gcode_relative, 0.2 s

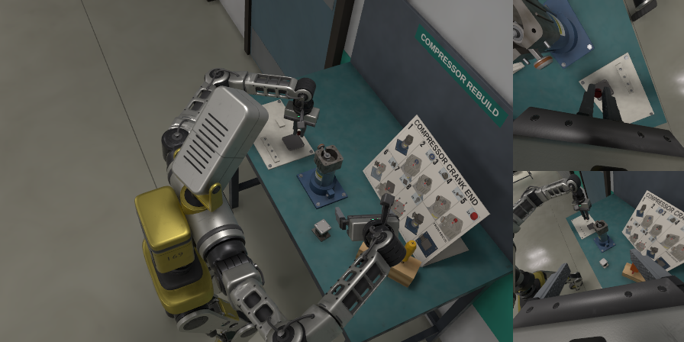R 393 -228 1252, 28 76 -59, 94 -34 0, 110. L 495 262 980, 0 0 -100, -72 70 -1, 15. Base. Camera -154 -715 2343, 26 52 -81, 91 -41 3

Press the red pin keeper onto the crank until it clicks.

T2 G91 G1 X6.8 Y-21.0 Z15.1 A0.0 B0.0 C8.0 S0.0
